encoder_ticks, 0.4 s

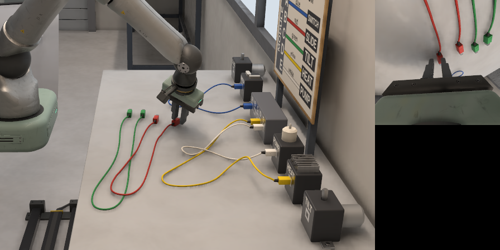R joints 44 39 32 102 5 54 -72, 519 -86 28, -5 44 -90, -79 54 31, 18. Torso joints 487. Base. Camera 410 -1608 643, 8 92 -39, 100 -8 3
2554,2496,2415,3207,2105,2666,1225,18,487,0,0,2048

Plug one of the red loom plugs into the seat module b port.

2555,2493,2416,3227,2107,2651,1225,18,486,0,0,2048
